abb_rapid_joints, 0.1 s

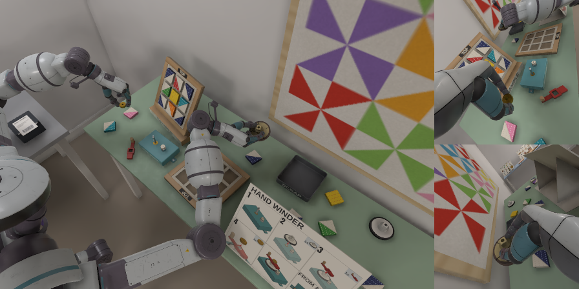R joints 105 15 -62 86 -8 -110 160, 972 -76 184, 94 -6 -34, -11 -99 -12, 15, tips 21 33 154, 24 80 155, 9 56 79. L joints -1 90 54 121 102 -68 -5, 590 408 187, 1 0 -100, -80 60 0, 12, tips 22 -35 152, 23 -79 155, 9 -56 78. Torso joints 291. Base. Camera 423 -568 1099, 33 48 -81, 80 -60 -2
T_ROB_R: MoveAbsJ [104.7,14.7,-62.5,85.6,-7.7,-110.3,159.8], vmax, fine, tool0;
T_ROB_R: g_MoveTo 15.1;
T_ROB_R: Set_thumb [20.9,32.8,153.6];
T_ROB_R: Set_index [23.6,80.3,155.2];
T_ROB_R: Set_middle [9.1,56.3,78.5];
T_ROB_L: MoveAbsJ [-0.7,89.9,54.0,121.0,102.0,-68.1,-5.0], vmax, fine, tool0;
T_ROB_L: g_MoveTo 12.1;
T_ROB_L: Set_thumb [21.5,-35.0,152.5];
T_ROB_L: Set_index [23.2,-79.1,154.6];
T_ROB_L: Set_middle [9.0,-55.9,78.5];
Set_torso [291.1];
Set_base [0.0,0.0,0.0];

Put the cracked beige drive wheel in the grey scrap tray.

T_ROB_R: MoveAbsJ [106.2,9.4,-55.5,70.2,-8.5,-112.0,157.9], vmax, fine, tool0;
T_ROB_R: g_MoveTo 0.5;
T_ROB_R: Set_thumb [23.9,50.9,149.5];
T_ROB_R: Set_index [25.4,63.5,150.5];
T_ROB_L: MoveAbsJ [-0.7,89.9,53.9,121.0,102.0,-68.0,-5.0], vmax, fine, tool0;
T_ROB_L: g_MoveTo 0.0;
T_ROB_L: Set_thumb [22.9,-47.0,149.4];
T_ROB_L: Set_index [25.1,-66.5,150.9];
T_ROB_L: Set_middle [9.0,-55.5,78.9];
Set_base [0.1,0.0,0.0];
